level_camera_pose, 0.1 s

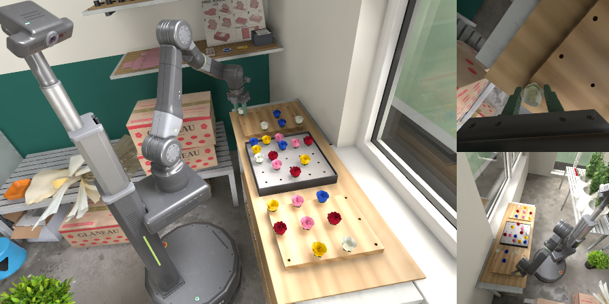R -17 694 1217, 7 99 9, 79 0 -61, 41. Base. Camera 751, -8 62 78, 99 12 0
R496674554507599509579500439041 B500500500

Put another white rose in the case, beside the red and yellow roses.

R496673554507599509579500439038
